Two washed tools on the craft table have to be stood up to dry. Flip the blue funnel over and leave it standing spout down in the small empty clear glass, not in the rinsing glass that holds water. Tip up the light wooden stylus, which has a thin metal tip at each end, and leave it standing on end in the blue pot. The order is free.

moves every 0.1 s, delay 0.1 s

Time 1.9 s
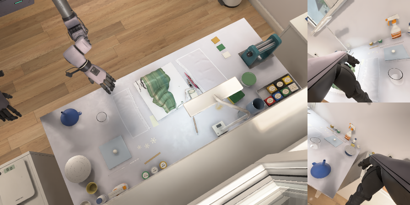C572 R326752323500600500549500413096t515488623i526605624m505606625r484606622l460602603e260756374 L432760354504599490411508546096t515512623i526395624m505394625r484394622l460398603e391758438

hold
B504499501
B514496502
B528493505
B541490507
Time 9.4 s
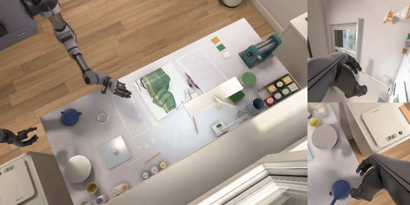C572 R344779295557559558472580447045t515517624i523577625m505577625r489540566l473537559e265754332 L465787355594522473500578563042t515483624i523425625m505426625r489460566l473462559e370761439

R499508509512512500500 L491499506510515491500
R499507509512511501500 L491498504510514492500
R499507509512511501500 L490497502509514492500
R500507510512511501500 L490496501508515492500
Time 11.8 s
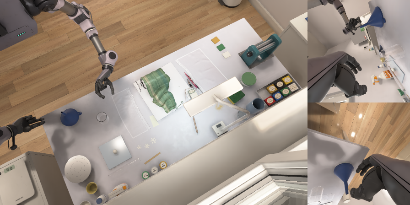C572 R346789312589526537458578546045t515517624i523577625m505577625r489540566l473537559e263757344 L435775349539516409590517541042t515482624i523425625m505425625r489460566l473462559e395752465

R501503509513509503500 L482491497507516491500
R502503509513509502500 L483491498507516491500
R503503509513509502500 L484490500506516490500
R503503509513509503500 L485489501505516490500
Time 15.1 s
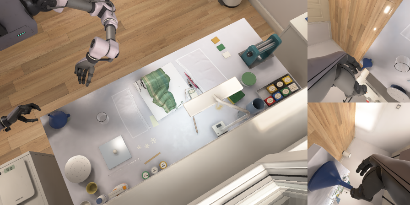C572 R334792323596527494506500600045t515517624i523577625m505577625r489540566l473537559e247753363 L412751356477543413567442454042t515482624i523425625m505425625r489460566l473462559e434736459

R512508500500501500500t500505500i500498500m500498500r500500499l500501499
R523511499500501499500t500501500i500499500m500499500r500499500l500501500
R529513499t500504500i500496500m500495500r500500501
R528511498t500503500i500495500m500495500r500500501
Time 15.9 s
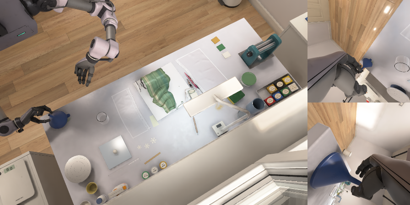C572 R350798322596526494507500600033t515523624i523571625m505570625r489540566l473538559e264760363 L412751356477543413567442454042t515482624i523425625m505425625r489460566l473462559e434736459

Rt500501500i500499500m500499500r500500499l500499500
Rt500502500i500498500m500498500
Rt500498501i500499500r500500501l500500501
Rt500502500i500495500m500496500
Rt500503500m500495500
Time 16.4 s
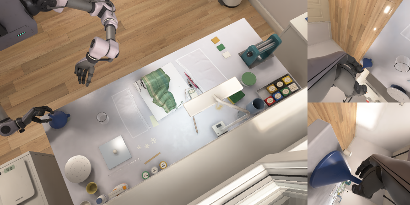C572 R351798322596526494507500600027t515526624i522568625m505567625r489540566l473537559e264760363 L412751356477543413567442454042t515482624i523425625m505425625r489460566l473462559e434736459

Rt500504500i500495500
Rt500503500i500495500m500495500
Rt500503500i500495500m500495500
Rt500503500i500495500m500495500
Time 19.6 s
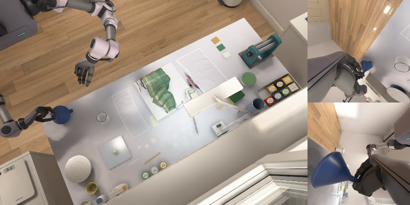C572 R366784319589546498520465591011t515532624i521559625m505558625r488543556l472540550e276763359 L412751356477543413567442454042t515482624i523425625m505425625r489460566l473462559e434736459

R522492495517505508500
R522492495516504508500
R523492495516504508500
R523491495516504508500
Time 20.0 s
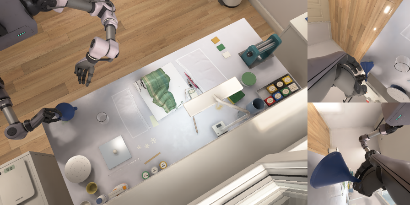C572 R374781317583555504530449580011t515532624i521559625m505558625r488543556l472540550e286763356 L412751356477543413567442454042t515482624i523425625m505425625r489460566l473462559e434736459

R522491495517504509500
R521491495517504508500
R522491495516504508500
R522490495516503508500
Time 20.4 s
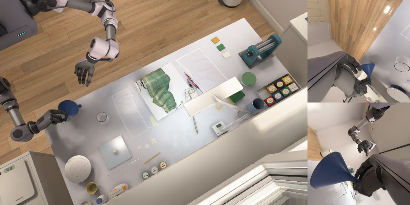C572 R384777315575564516543434562011t515532624i521558625m505558625r488543556l472540550e295763353 L412751356477543413567442454042t515482624i523425625m505425625r489460566l473462559e434736459

R522490495517503509500
R522491495517504509500
R521490496516504508500
R521490496516504508500
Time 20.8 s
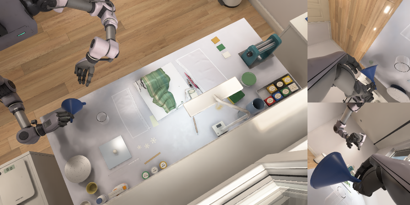C572 R392774314569567527553428544011t515532624i521558625m505558625r488543556l472540550e304761349 L412751356477543413567442454042t515482624i523425625m505425625r489460566l473462559e434736459

R522490496516504509500
R522490496516504509500
R520490496515504508500
R516492497512503506500
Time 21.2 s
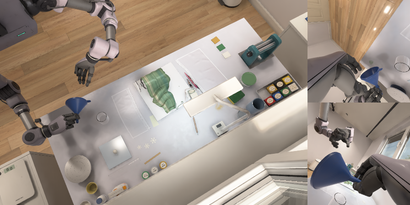C572 R403769313561568541566428521011t515532624i521558625m505558625r488543556l472540550e311759346 L412751356477543413567442454042t515482624i523425625m505425625r489460566l473462559e434736459

R510495499508502505500
R505497500
hold
hold
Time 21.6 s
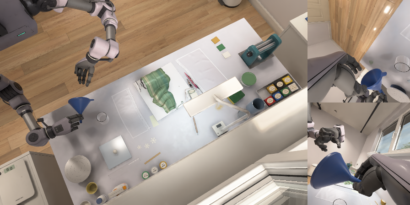C572 R405768313559567545569430515011t515532624i521558625m505558625r488543556l472540550e314758345 L412751356477543413567442454042t515482624i523425625m505425625r489460566l473462559e434736459

hold
L503503495500500501500
L505507489499500503500t500498500i500502500m500502500
R500500499t501520493 L505512479498500505500t500497500m500501500
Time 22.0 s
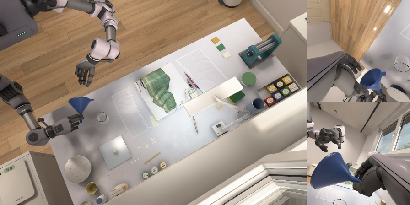C572 R405768313559567545569429515011t515532624i521558625m505558625r488543556l472540550e313758346 L414753353476542412569444454040t515481625i523426625m505425625r489460566l473462559e432740457

R500500499501500500500 L504516472499501507500t500491498i500504499m500504499r500500498l500500498
L500516469499502508500t500498500i500503500m500502500r500499500l500501500
L496514470499502506500t500497500i500504500m500505500r500500501
L493511475499501503500t500498501i500504501r500500501l500500501
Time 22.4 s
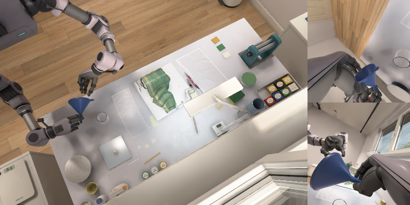C572 R405768312559567546569429514011t514532624i521558625m505558625r488543556l472540550e314758345 L413759341470537412573450454033t515477624i523429625m505429625r489460566l473463559e422752440

L493508480500500501500i500504500m500505500
L495505487t500497500m500502500
L496503492t500490498i500505499m500505499r500500498l500500498
L498502496t500499500i500501500m500501500r500500499l500500501
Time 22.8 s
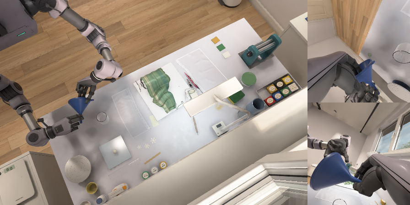C572 R405768313559567546569429514011t514532624i521558625m505558625r488543556l472540550e314758345 L411762335469537412573450454020t515469624i522435625m505434625r489460565l473462558e416756432

Lr500500501l500500501
Lr500500501l500500501
Lt500500501i500501500m500501500
Lt500495500i500505500m500504500
Lt500494500
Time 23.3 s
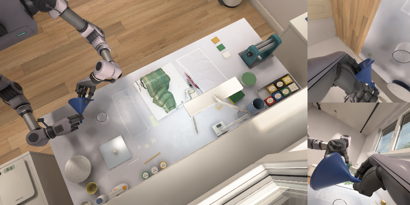C572 R405768313559567546569429514011t514532624i521558625m505558625r488543556l472540550e314758345 L411762334470537412573450454022t515472625i522435625m505434625r489460566l473462560e416756432

Lt500494499i500505500m500504500
Rt503520493 Lt500495500i500505500m500504500
Lt500496500i500505500m500504500
Lt500496500i499505500m500505500
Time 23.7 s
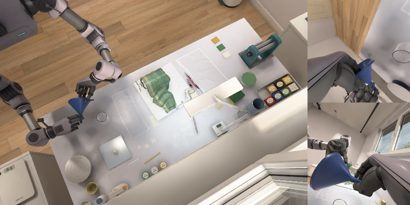C572 R405768313559567546569429514011t515532624i521558625m505558625r488543556l472540550e314758345 L411762334470537412573450454009t515465624i521441625m505440625r489460566l473462560e416756432

Lt500495500i499505500m500505500
Li499506500m500505500
Lt500501500m500505500
Lt500495498i500503499m500502499
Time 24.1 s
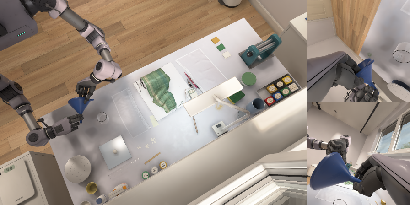C572 R405768312559567546569429514011t515532624i521558625m505558625r488543556l472540550e314758345 L411762335470537412573450454001t515462625i521446626m505445626r489460566l473462560e416756432

Lt501485495i500505497m500504497r500500498l500500498
Lt503477491i499508496m500506496r500500497
Lt503478490i499510495m500508495r500500497l500500497
Lt503479491i499512495m500510495r500500497
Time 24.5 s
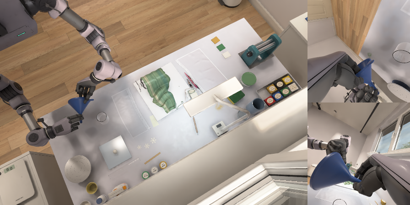C572 R405768313559567546569429514011t515532624i521558625m505558625r488543556l472540550e314758345 L411762334470537412573450454000t515460624i521446625m505445625r489460564l473462558e416756432

Lr500500497l500500498
Lr500500497l500500498
Lm500509496r500500497l500500498
hold
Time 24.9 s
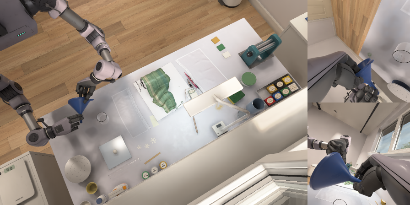C572 R405768313559567546569429514011t515532624i521558625m505558625r488543556l472540550e314758345 L411762334470537412573450454000t515460624i521447625m505446625r489460560l473462555e416756432

Rt502515496i499493498m500493497 Lr500499497l500499498
Rt501505499i500498499m500497499
Rt500499500i500501500m500501500
Lr500499499l500499498
Ri500501500
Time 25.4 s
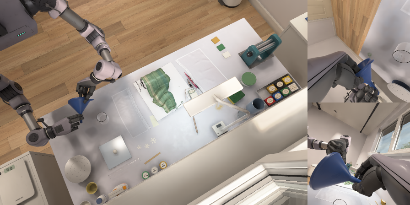C572 R405768313559567546569429514015t515530624i522560625m505560625r488543556l472540550e314758345 L411762334470537412573450454000t515460624i521447625m505446625r488458556l473461552e416756432

Rt500499500i500501500m500501500
Rt500497500i500503500m500503500
Rt500494500i501506500m500509500r500499503l500499503
Rt500496500i501506500m500507500r500498506l501498505
Rr500497507l501497506
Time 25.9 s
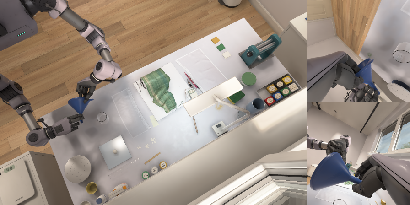C572 R405768312559567546569429514024t515526624i522564625m505565625r488542557l472540552e314758345 L411762334470537412573450454000t515460624i521447625m505446625r488458556l472461551e416756432

R499499500i500502500r500499506l500499505
R496496497t500497500i500505500m500504500r500500504l500500504
R491491492t500496500i501506500m500505500r500500503
R484482485499500500500t500496500
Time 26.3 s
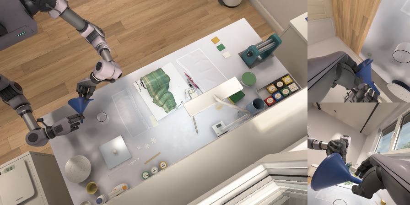C572 R404766311559567546569429514033t515523624i523571625m505571625r489540565l473538559e312758344 L411762335470537412573450454000t515460624i521447625m505446625r488458556l472461551e416756432

R479475479498500500500
R480473471494501501500m500501500 L500501499501498503500
R484474465491502501500 L501501500503496505500
R486475462489502501500 L502502500505493509500
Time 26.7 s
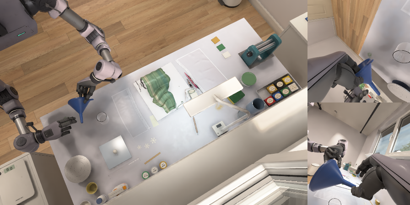C572 R396757301559570541570431518037t515521624i523573625m505573626r489540566l473538559e307756334 L411762334470537412576453455000t515460624i521447625m505446625r488458556l472461551e416756432

R487475462489502501500 L502503501506490512500
R487474462488503502500 L502503501507488514500
R488475465489503502500 L503503501507488514500
R491480474491503501500 L504503500507489514500
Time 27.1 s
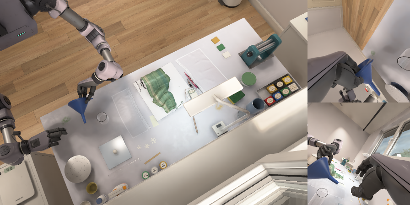C572 R391746284558577526572436526037t515521624i523573625m505573626r489540566l473538559e304750321 L412763335477541412589472463000t515460624i521447625m505446625r488458556l472461551e415756435

R494488484495502500500 L503503500507489514500
R497495493498501500500 L503503501507489514500
L504502501507489514500
L505502500507489514500
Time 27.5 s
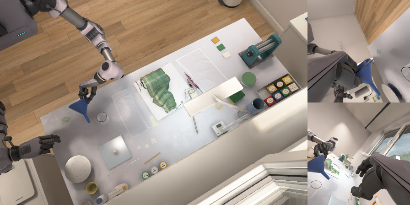C572 R388741278559579520573438529037t515521624i523573625m505573626r489540566l473538559e302748317 L414765335482546413597495477000t515460624i521447625m505446625r488458556l472461551e415756438

L504502500507489514500
L504503500507489514500
L505503500507489515500
L506502500507489515500t503480492m500510495r500499499l500499500
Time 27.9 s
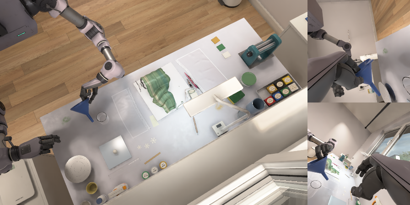C572 R389741278559579520573438529037t515521624i523573625m505573626r489540566l473538559e302749317 L416766335485552416598518494000t515460624i521447625m505446625r488458556l472461551e413756440

L505502500507489514500
L505503500507489514500
L506503501507490514500
L507503501507490514500
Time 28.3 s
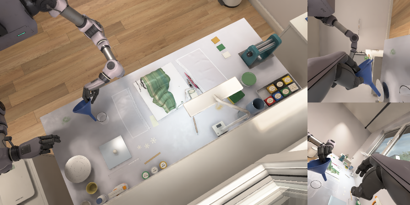C572 R389742278559579520573438529037t515521624i523573625m505573626r489540566l473538559e302749317 L419767335486558420590540514000t515460624i521447625m505446625r488457555l472460551e412756443

L507503500507489515500
L506503500507489515500
L507503500507489515500
L507504501506490514500
